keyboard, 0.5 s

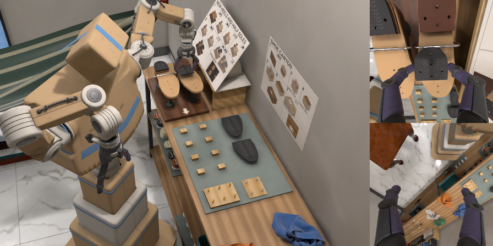R -206 1119 869, 0 100 0, 51 0 86, 126, tips 0 -74 146, 0 74 147. L 25 1440 1788, 0 100 -1, 95 1 30, 67, tips 0 42 146, 0 -42 147. Base. Camera 1619, 1 72 70, 100 -1 0

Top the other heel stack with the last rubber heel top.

L> a14 f10 w92 q1 x15
